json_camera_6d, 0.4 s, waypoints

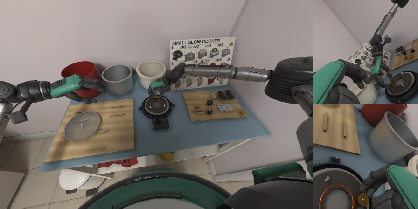R -4 -48 625, 0 62 79, -92 -32 25, 24, tips 13 28 123, 24 68 125, 5 66 125, -10 43 56, -22 42 50. L -239 -35 425, 50 28 82, -72 66 21, 46, tips 15 -16 125, 24 -77 125, 6 -77 125, -10 -40 66, -21 -39 60. Base. Head -9 48. Camera 512, 1 -62 -79
{"right": {"position": [-0.004, -0.048, 0.625], "rotation": [-0.400, 0.721, -0.566, -0.916, -0.315, 0.246], "gripper": 0.024, "thumb": [0.013, 0.028, 0.123], "index": [0.024, 0.068, 0.125], "middle": [0.005, 0.066, 0.125], "ring": [-0.010, 0.043, 0.056], "little": [-0.022, 0.042, 0.050]}, "left": {"position": [-0.239, -0.035, 0.425], "rotation": [0.477, 0.699, -0.533, -0.723, 0.656, 0.214], "gripper": 0.046, "thumb": [0.015, -0.016, 0.125], "index": [0.024, -0.077, 0.125], "middle": [0.006, -0.077, 0.125], "ring": [-0.010, -0.040, 0.066], "little": [-0.021, -0.039, 0.060]}, "base": [0.000, 0.000, 0.000], "head": [-0.158, 0.846]}

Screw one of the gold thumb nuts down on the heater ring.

{"right": {"position": [-0.005, -0.050, 0.626], "rotation": [0.269, 0.756, -0.596, -0.963, 0.210, -0.168], "gripper": 0.024, "thumb": [0.013, 0.028, 0.123], "index": [0.024, 0.068, 0.125], "middle": [0.006, 0.065, 0.125], "ring": [-0.011, 0.043, 0.056], "little": [-0.022, 0.042, 0.050]}, "left": {"position": [-0.238, -0.035, 0.425], "rotation": [0.477, 0.699, -0.533, -0.723, 0.656, 0.214], "gripper": 0.046, "thumb": [0.015, -0.016, 0.125], "index": [0.024, -0.077, 0.125], "middle": [0.006, -0.076, 0.125], "ring": [-0.010, -0.040, 0.066], "little": [-0.021, -0.039, 0.060]}, "base": [0.000, 0.000, 0.000], "head": [-0.157, 0.846]}
